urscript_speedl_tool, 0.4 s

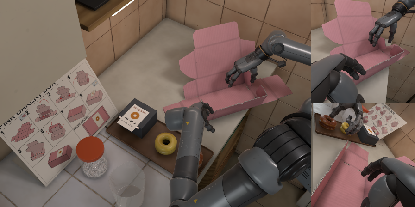R 367 991 923, -3 100 -2, -98 -3 -18, 87, tips 17 -5 123, 28 99 125, 6 98 124, -13 40 67. L 213 987 714, 66 75 -4, 2 -8 -100, 68, tips 17 -6 124, 28 -91 125, 6 -90 125, -13 -41 66. Base. Camera 1995, 0 78 63, 100 -1 0

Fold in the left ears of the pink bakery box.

speedl(in_tool([-0.001, 0.000, 0.165, 0.02, -0.01, -0.03]), a=5) # right
rq_move(22) # right
set_thumb([0.000, 0.000, 0.000]) # right
set_index([0.000, 0.000, 0.000]) # right
set_middle([0.000, 0.000, 0.000]) # right
set_ring([0.000, 0.000, 0.000]) # right
speedl(in_tool([-0.071, 0.005, 0.082, 0.04, 0.26, -0.39]), a=5) # left
rq_move(69) # left
set_thumb([0.000, 0.008, -0.001]) # left
set_index([0.000, 0.001, 0.000]) # left
set_middle([0.000, 0.000, 0.000]) # left
set_ring([0.000, 0.003, 0.002]) # left
set_base([0.000, 0.000, 0.000])
